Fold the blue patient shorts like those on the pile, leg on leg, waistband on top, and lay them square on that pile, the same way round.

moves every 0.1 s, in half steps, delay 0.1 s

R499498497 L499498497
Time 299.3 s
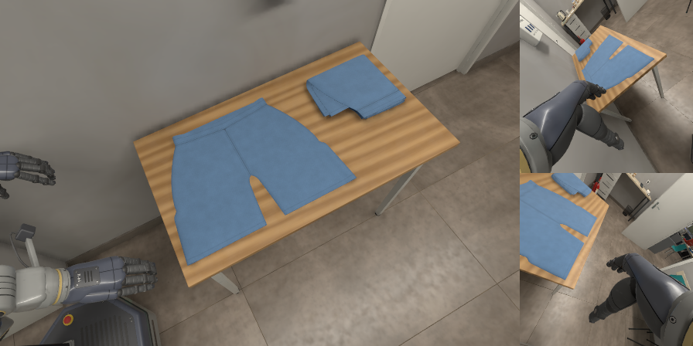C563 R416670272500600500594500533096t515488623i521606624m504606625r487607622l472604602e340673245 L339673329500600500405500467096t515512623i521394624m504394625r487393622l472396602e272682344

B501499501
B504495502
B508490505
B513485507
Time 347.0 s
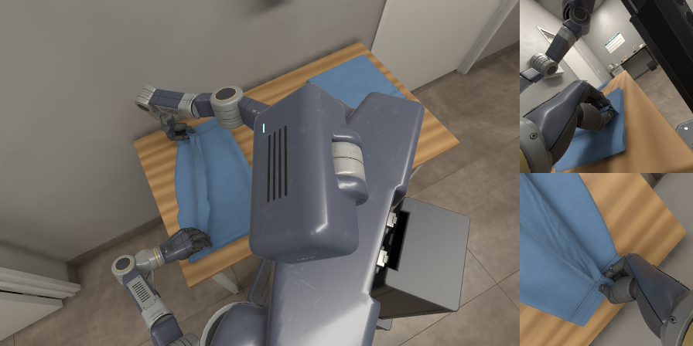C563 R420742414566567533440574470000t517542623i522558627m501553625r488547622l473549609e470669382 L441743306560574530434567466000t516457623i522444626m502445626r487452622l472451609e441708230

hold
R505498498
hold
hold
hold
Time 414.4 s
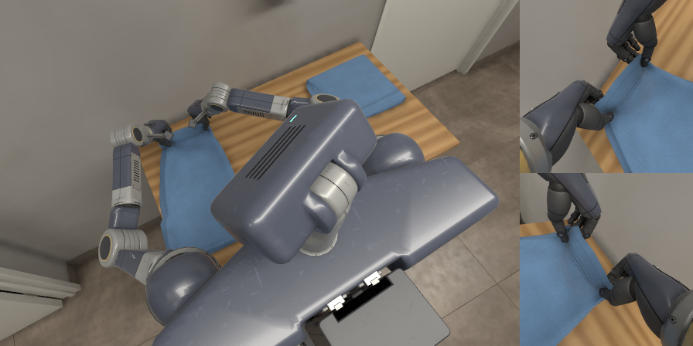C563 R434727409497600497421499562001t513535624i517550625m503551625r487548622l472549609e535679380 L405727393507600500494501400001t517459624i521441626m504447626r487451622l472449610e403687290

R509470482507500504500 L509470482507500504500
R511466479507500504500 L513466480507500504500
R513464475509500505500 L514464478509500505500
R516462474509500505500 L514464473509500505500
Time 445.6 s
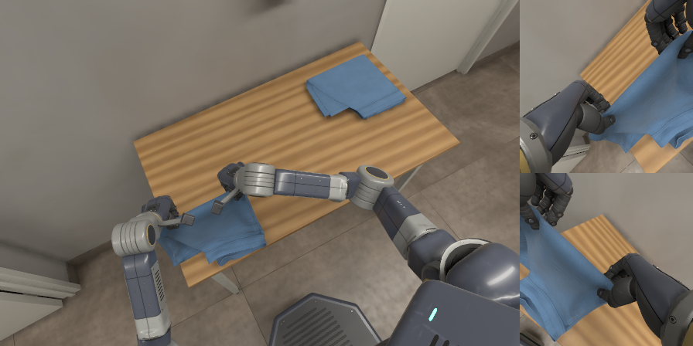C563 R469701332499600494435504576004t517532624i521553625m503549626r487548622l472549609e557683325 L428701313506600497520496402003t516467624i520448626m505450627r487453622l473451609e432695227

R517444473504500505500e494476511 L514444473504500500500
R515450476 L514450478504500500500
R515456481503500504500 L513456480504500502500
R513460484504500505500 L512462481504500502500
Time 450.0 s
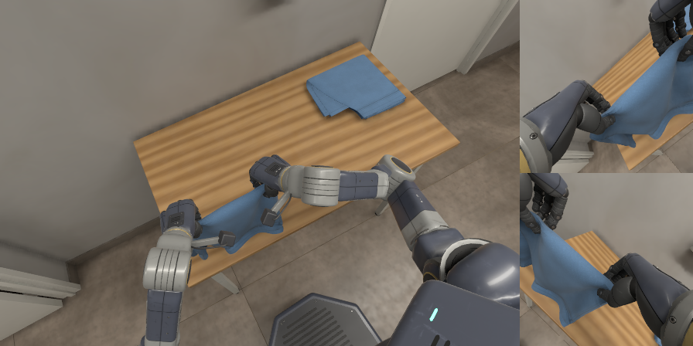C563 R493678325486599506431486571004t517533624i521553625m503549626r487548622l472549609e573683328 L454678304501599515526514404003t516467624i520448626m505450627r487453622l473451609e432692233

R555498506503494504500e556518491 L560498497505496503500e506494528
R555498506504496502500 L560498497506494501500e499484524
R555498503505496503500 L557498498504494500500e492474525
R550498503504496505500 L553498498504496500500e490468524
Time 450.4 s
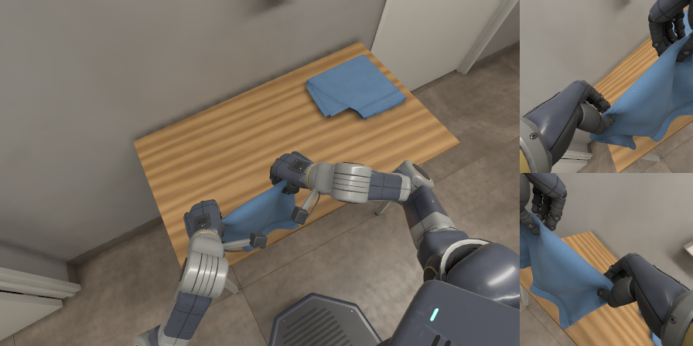C563 R505678327483598509429482568004t517533624i521553625m503549626r487548622l472549609e586687326 L466678304499598519530519406003t516467624i520448626m505450627r487453622l473451609e432689239

R547500504503496504500 L551498497504496500500e491464527
R546498503503496504500 L548498498504496502500e492464529
R541498503503496504500 L544498498504496502500e492460529
R537498503502496501500 L538498497504498500500e493460523
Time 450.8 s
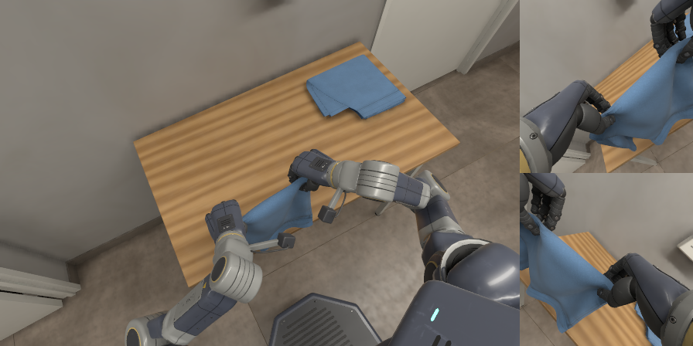C563 R515678328480597511427478565004t517533624i521553625m503549626r487548622l472549609e595692320 L477678304497598522532522408003t516467624i520448626m505450627r487453622l473451609e430681245

R530498502502496501500 L533500497504498500500e494462520
R524498501 L527500496502498501500e498468521
R519498498501498503500 L520498497502498501500e500476518
R512498499 L511498497e500488509
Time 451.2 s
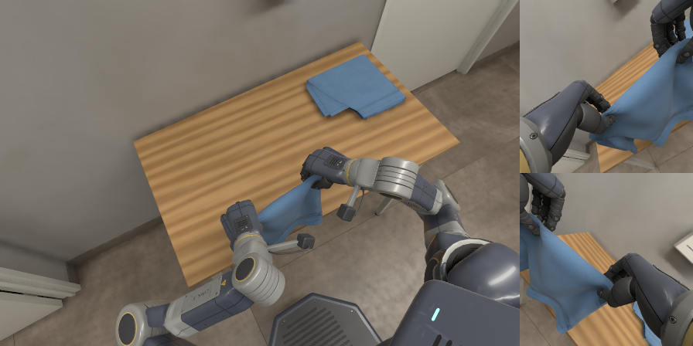C563 R521678329479597511426476563004t517533624i521553625m503550626r487548622l472549609e600695316 L484678304496597524534524409003t516467624i520448626m505450627r487453622l473451609e429674250

hold
hold
hold
hold
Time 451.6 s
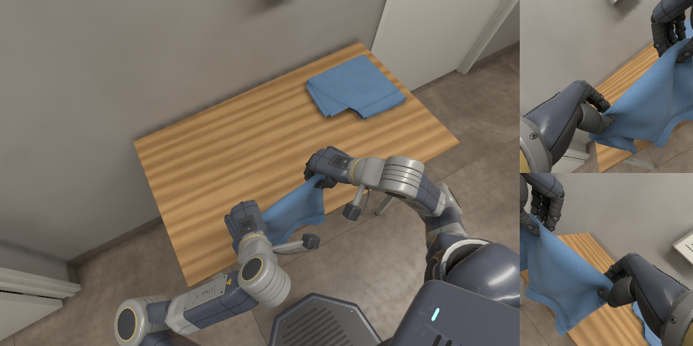C563 R522678329478597511426476563004t517533624i521554625m503550626r487548622l472549609e600696316 L484678304496597525534524409003t516467624i520448626m505450627r487453622l473451609e429673250

hold
L499498497
hold
hold
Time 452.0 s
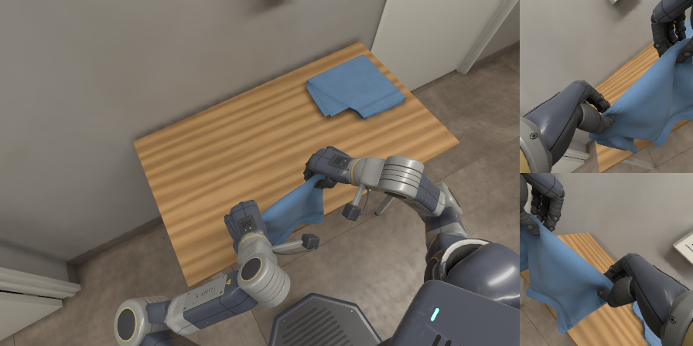C563 R522678329478597511426476563004t517533624i521554625m503550626r487548622l472549609e600696316 L484678304496597525534524409003t516467624i520448626m505450627r487453622l473451609e429673250

hold
hold
B501497499
B504490498
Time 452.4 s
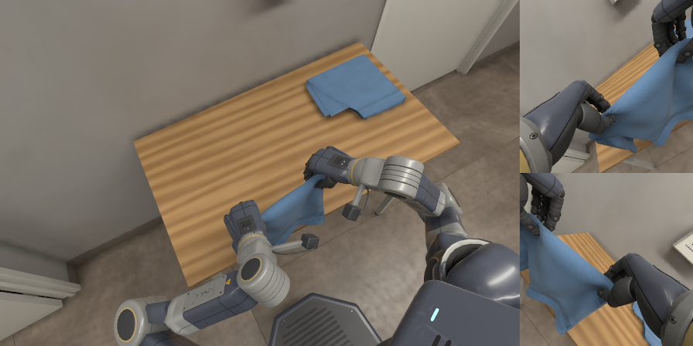C563 R522678329478597511426476563004t517533624i521554625m503550626r487548622l472549609e601696316 L484678304496597525534524409003t516467624i520448626m505450627r487453622l473451609e430673250

B508482497
L505500503 B511474497
B513467495
B516461494
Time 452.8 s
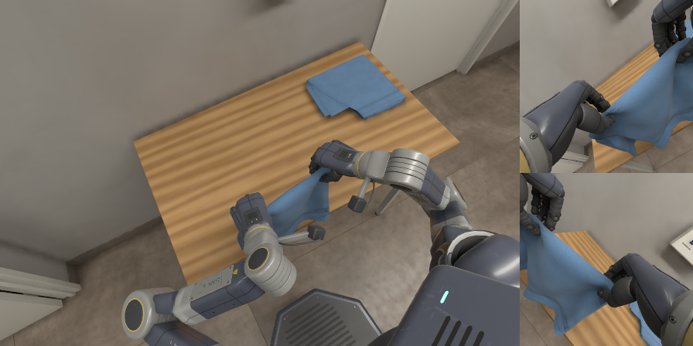C563 R528678337478597512427476563004t517533624i521554625m503550626r487548622l472549609e609696325 L490678312497597525533524409003t516467624i520448626m505450627r487453622l473451609e437673260

B518455493
B520450492
B522446491
B524442490
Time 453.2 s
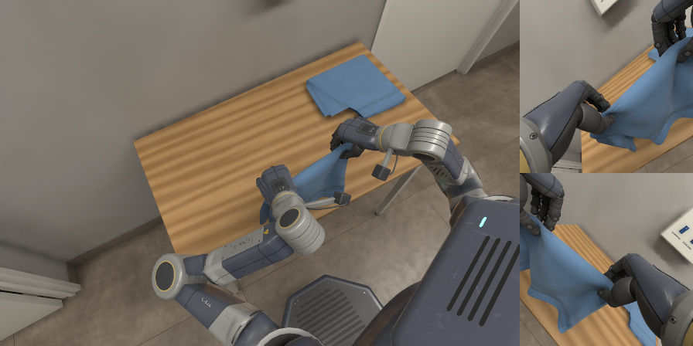C563 R544678354478597512428476565004t517533624i521554625m503550626r487548622l472549609e625696341 L506678330497597525531524408003t516467624i520448626m505450627r487453622l473451609e452673281

B525439490
B526436490
B526435490
B526435490
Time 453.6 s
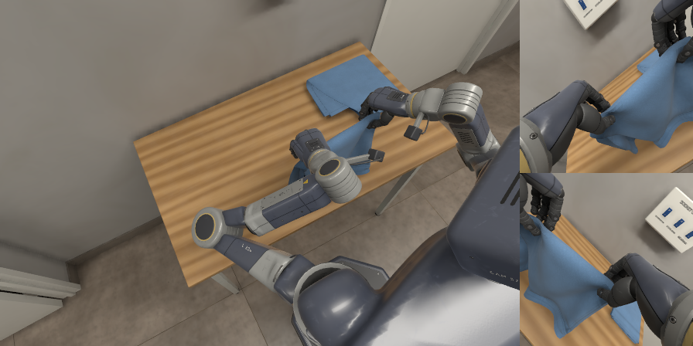C563 R567678378479597513430476567004t517533624i521554625m503550626r487548622l472549609e648696362 L528678355498597525528524407003t516467624i520448626m505450627r487453622l473451609e473673308

R502498496 B526436490
B525438490
B524440490
B523444491
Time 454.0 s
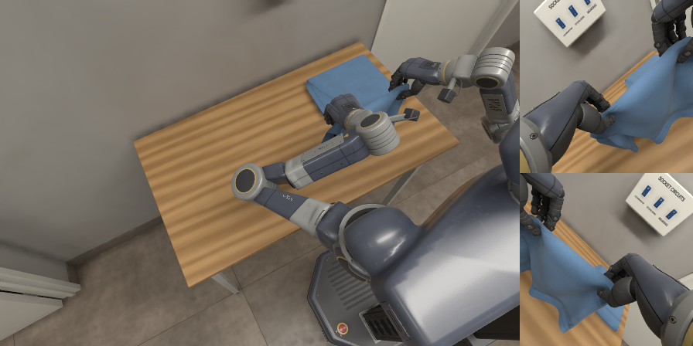C563 R591678401479597513432476569004t517533624i521554625m503550626r487548622l472549609e670696382 L551678379498597525525524406003t516467624i520448626m505450627r487453622l473451609e494673333

B521448491
B519453492
B517458493
B515465495
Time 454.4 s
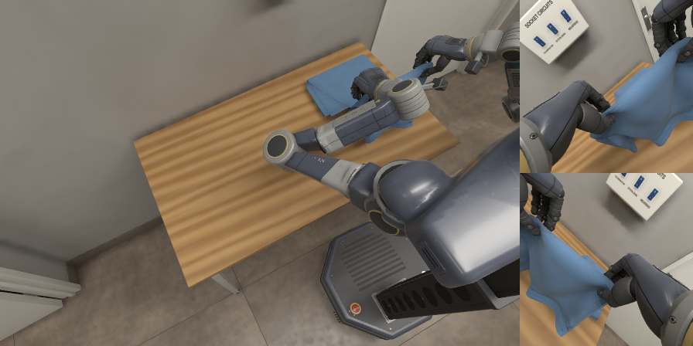C563 R610678418479597514434476571004t517533624i521554625m503550626r487548622l472549609e688696397 L570678398499597525523524406003t516467624i520448626m505450627r487453622l473451609e511673352

B512472496
B509479497
B505486497
B502494499
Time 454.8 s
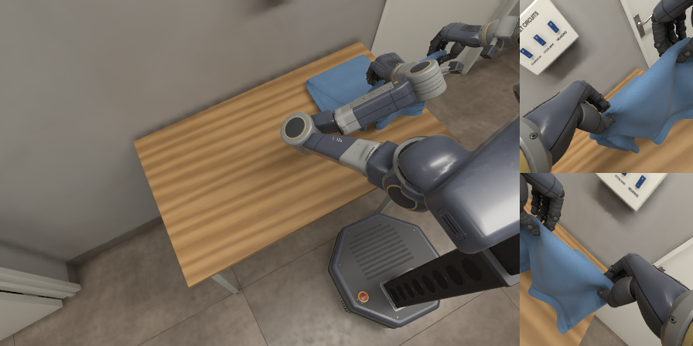C563 R620678427479597514435476572004t517533624i521554625m503550626r487548622l472549609e697695404 L580679408499597525522524405003t516467624i520448626m505450627r487453622l473451609e518673361

hold
hold
hold
hold
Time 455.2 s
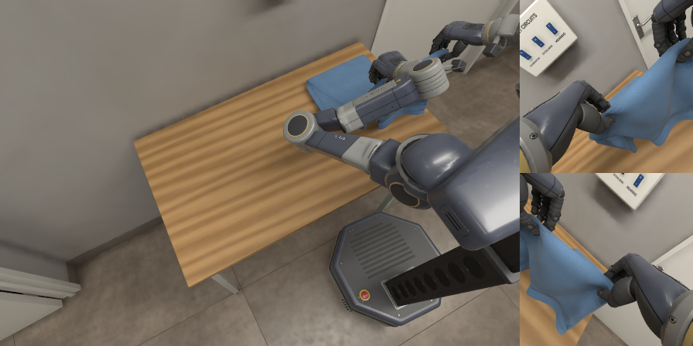C563 R620678427480597514435476572004t517533624i521554625m503550626r487548622l472549609e697696404 L580678407500597525522524406003t516467624i520448626m505450627r487453622l473451609e519673361

hold
hold
hold
hold
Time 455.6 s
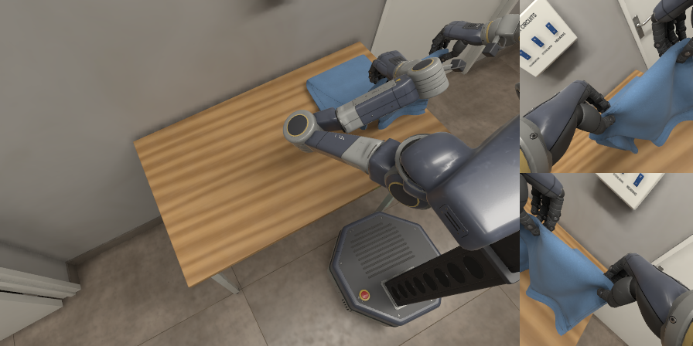C563 R621678428479597514435476572004t517533624i521554625m503550626r487548622l472549609e697696404 L580678408499597525522524405003t516467624i520448626m505450627r487453622l473451609e519673361

R499498497
hold
hold
hold
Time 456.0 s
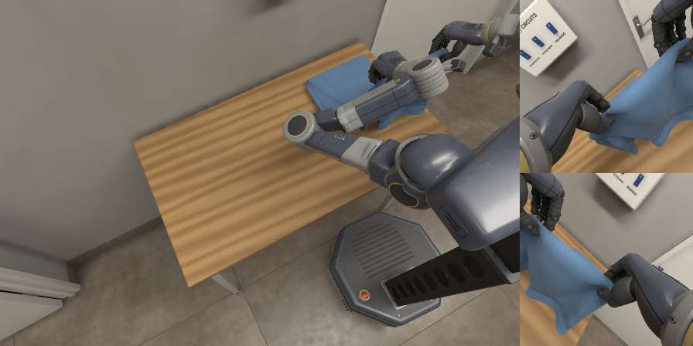C563 R621678428479597514435476572004t517533624i521554625m503550626r487548622l472549609e697696404 L580678408499597525522524405003t516467624i520448626m505450627r487453622l473451609e519673361

hold
hold
hold
hold
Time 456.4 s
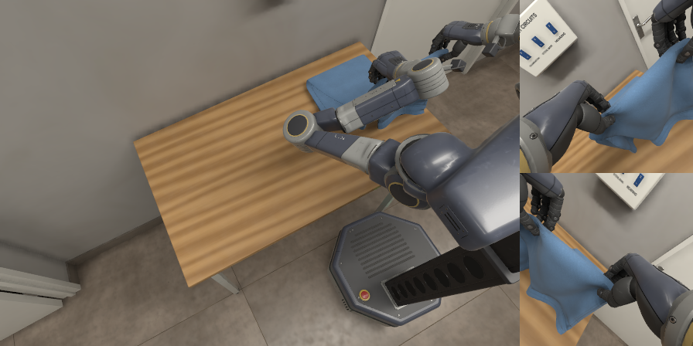C563 R621678428479597514435476572004t517533624i521554625m503550626r487548622l472549609e697696404 L580678408499597525522524405003t516467624i520448626m505450627r487453622l473451609e519673361

hold
hold
hold
hold
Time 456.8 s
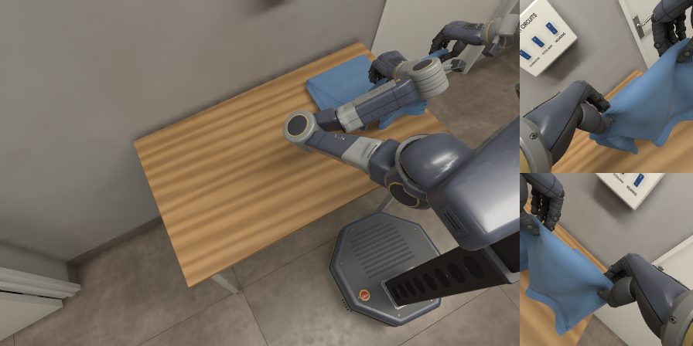C563 R621678428479597514435476572004t517533624i521554625m503550626r487548622l472549609e697696404 L580678408499597525522524405003t516467624i520448626m505450627r487453622l473451609e519673361

hold
hold
hold
hold
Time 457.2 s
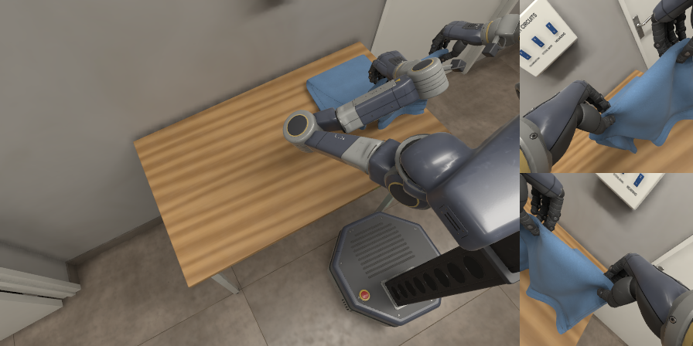C563 R621678428479597514435476572004t517533624i521554625m503550626r487548622l472549609e697696404 L580678408499597525522524405003t516467624i520448626m505450627r487453622l473451609e519673361

hold
hold
hold
hold
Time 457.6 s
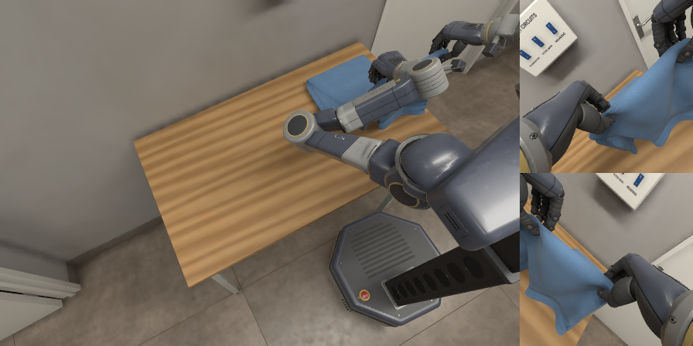C563 R621678428479597514435476572004t517533624i521554625m503550626r487548622l472549609e697696404 L580678408499597525522524405003t516467624i520448626m505450627r487453622l473451609e519673361

hold
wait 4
R501502498 L501502498e496496498
R503504499498500499500 L503506499498500499500e493490496
R503506499 L503508499e491486495
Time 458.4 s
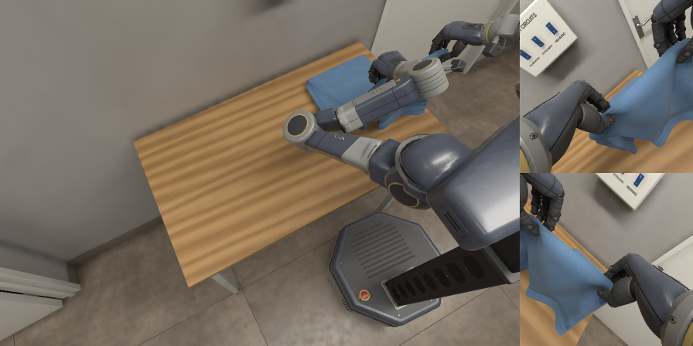C563 R621679428480597514435476572004t517533624i521554625m503550626r487548622l472549609e697696404 L580679408499597525522524405003t516467624i520448626m505450627r487453622l473451609e518672361

R503508499 L502508501e491488495
R502510501499500497500 L502510501498500499500e497496496
R502510501 L502510501e502502496
R501514503498500499500 L501512503498500499500
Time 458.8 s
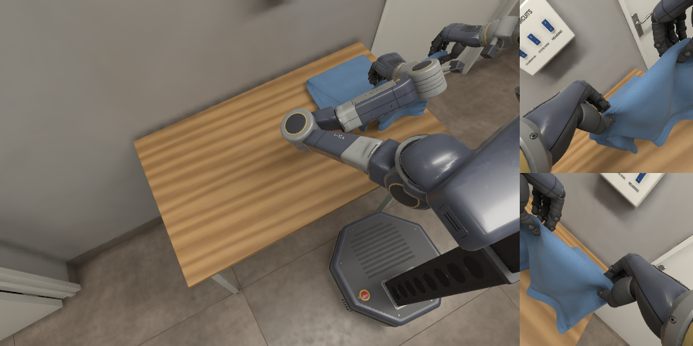C563 R621681428481597513434478572004t517533624i521554625m503550626r487548622l472549609e697697402 L581681409500597523522523405003t516467624i520448626m505450627r487453622l473451609e517671360

R501514503498500499500 L501514503498500499500
R500514504 L500516504497500501500
R499518506499500497500 L499518506497500501500
R499520506497500496500 L499520506498500499500
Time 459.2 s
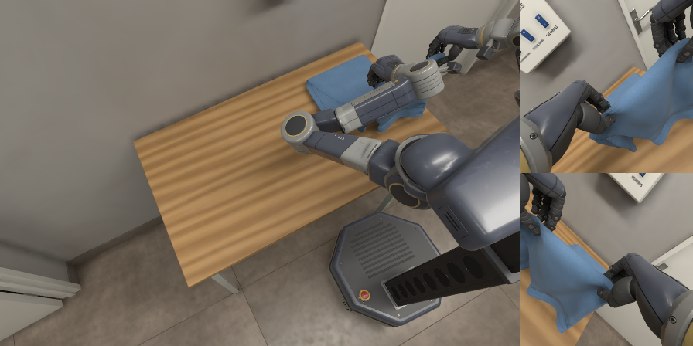C563 R621685430482598512434479572004t517533624i521554625m503550626r487548622l472549609e697700399 L581685410500598521522521405003t516467624i520448626m505450627r487453622l473451609e517673359

R497520505 L496520507496500498500
R495522509496500498500 L495522509496500498500
R495526513497502496500 L494526511496500498500
R492530516497500496500 L492528516496500500500
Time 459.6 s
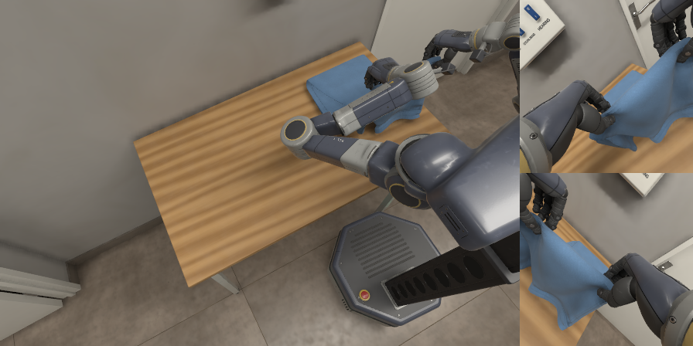C563 R620690432484598509434482573004t517533624i521554625m503550626r487548622l472549609e696703397 L580690412501598519522518404003t516467624i520448626m505450627r487453622l473451609e516677357

R490530520496500495500 L487530520494500499500e494508486
R486532522 L488534523495500497500e492508485
R484534526496500498500 L487534525496500498500e497514485
R486534527496500495500 L483534527496500500500e505526487
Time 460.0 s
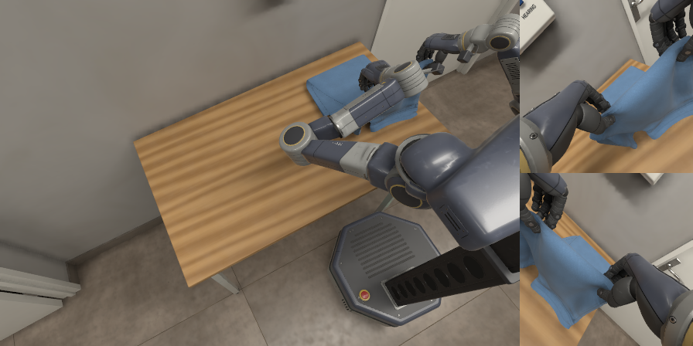C563 R618698437487599507434486573004t517533624i521553625m503549626r487548622l472549609e695704396 L578698417502599514522513403003t516467624i520448626m505450627r487453622l473451609e515679354

R485534528496500495500 L483534527494500499500
R484532530497500496500 L485532528495500497500
R484530530496500498500 L484530530496500498500
R484530530496500498500 L483530532496500500500
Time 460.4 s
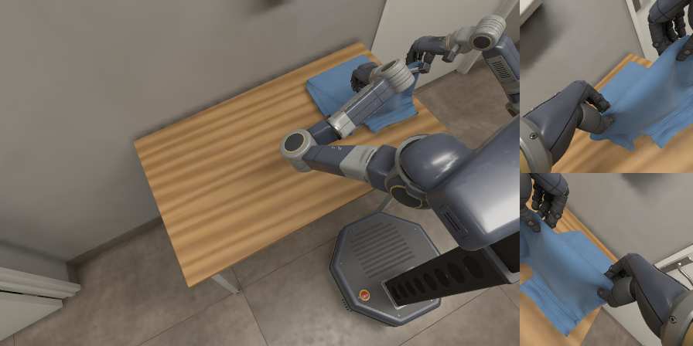C563 R614705444490599503433491574004t517533624i521553625m503549626r487548622l472549609e693704397 L574705424503599510522509403003t516467624i520448626m505450627r487453622l473451609e516683352

R483530532496500495500e492490516 L483530534494500499500
R483528534496500495500e492486520 L483530534495500497500
R482528536497502496500e488488519 L482528536496500498500
R480528535497502496500 L482526536496500500500
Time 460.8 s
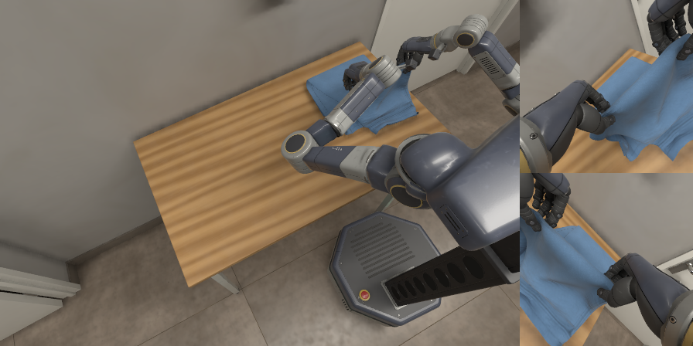C563 R611712451493600499433496574004t517533624i521553625m503549626r487548622l472549609e690702401 L570712431504600506523504403003t516467624i520448626m505450627r487453622l473451609e517684352

R482526536497500496500 L483526534496500500500
R484524535496500498500 L483524534496500498500
R483524534496500498500 L482524536496500498500
R481522533497500496500 L483522534496500500500
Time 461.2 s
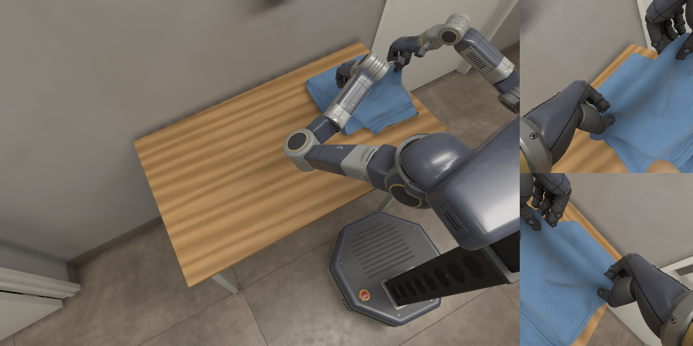C563 R607718459496600497433500574004t517533624i521553625m503549626r487548622l472549609e686700405 L566718440505600502522501403003t516467624i520448626m505450627r487453622l473451609e519684354

R483520534 L483520534496500500500e507490517
R485518533498500499500 L483520534e507490517
R483518532496500498500 L483520532498498499500
R483518529 L484518530496498498500
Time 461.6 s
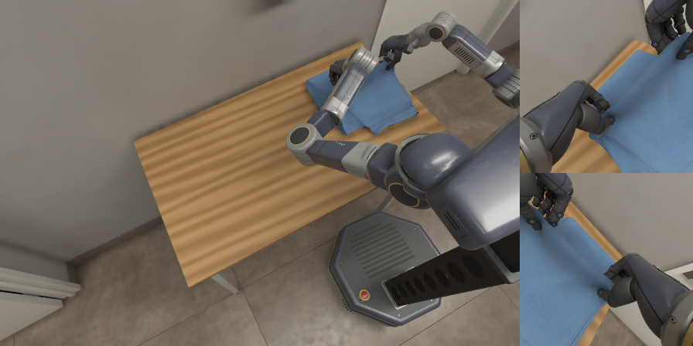C563 R603723467498600494433503574004t517533624i521553625m503549626r487548622l472549609e682697409 L563724447505600499522497403003t516467624i520448626m505450627r487453622l473451609e521682358

R485516528499500497500 L485514528496500498500
R488514528499502497500 L486512527498500499500
R486512527498502499500 L485512524497500501500
R488512523498500499500 L486512522
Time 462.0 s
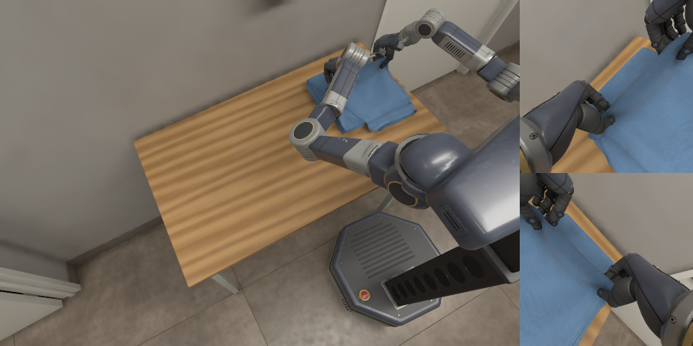C563 R599727474500600492433506574004t517533624i521553625m503549626r487548622l472549609e677694413 L559727454507600496523494403003t516467624i520448626m505450627r487453622l473451609e524681362

R490510520 L490510520498500499500
R494504511 L494506511
R499500502500500500500
L499498497
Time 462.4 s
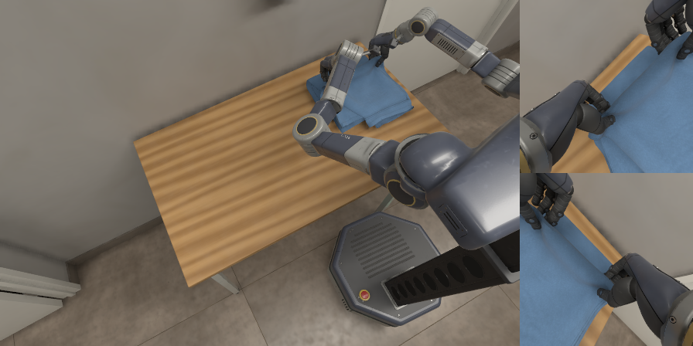C563 R598729477500600491433507574004t517533624i521553625m503549626r487548622l472549609e675692414 L557729458507600494523493403003t516467624i520448626m505450627r487453622l473451609e525681363

R499496497
hold
hold
R498502504 L496500503
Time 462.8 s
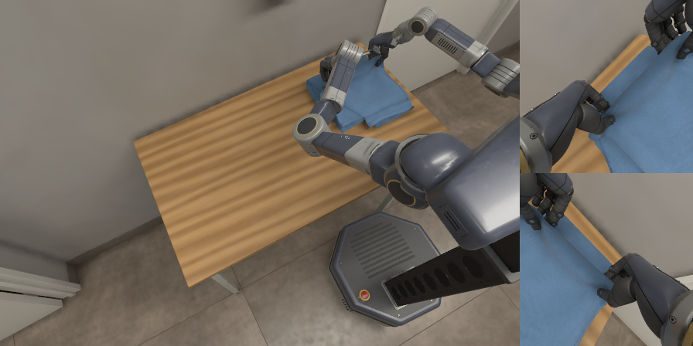C563 R597729477500600491433507574004t517533624i521553625m503549626r487548622l472549609e674692414 L557729458507600494523493403003t516467624i520448626m505450627r487453622l473451609e525681363

R496504507501500498500 L496504507
R494504511499500497500 L494504511
R494504512 L494504512498500499500
R491506513 L493506514
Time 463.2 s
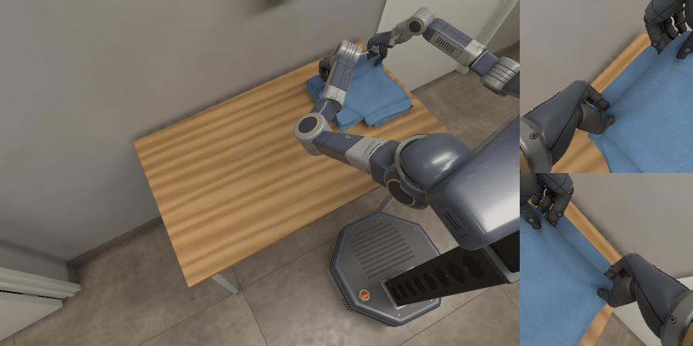C563 R596730479502600491433508574004t517533624i521553625m503549626r487548622l472549609e672691416 L556730460507600494523493403003t516467624i520448626m505450627r487453622l473451609e527681365

R493508514498500499500 L491506513497500501500
R491506513 L491506513
R490506515 L492508516498500499500
R493508514499500497500 L490508515
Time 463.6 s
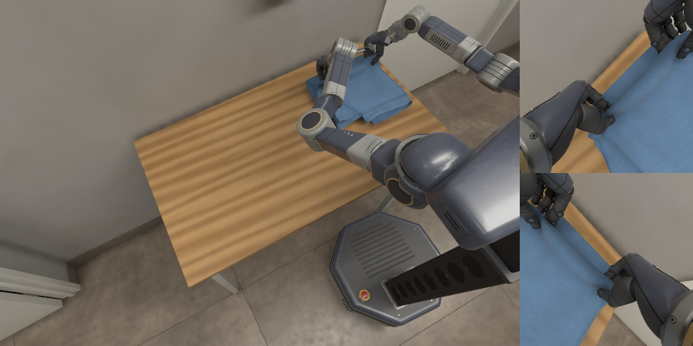C563 R594732483502599490433509574004t517533624i521553625m503549626r487548622l472549609e668688417 L554732463507599492523491403003t516467624i520448626m505450627r487453622l473451609e529679368

R493508514 L490508515498500499500
R491506513498500499500 L493508514
R493508514 L494508512497500501500
R494508512498500499500 L492508512
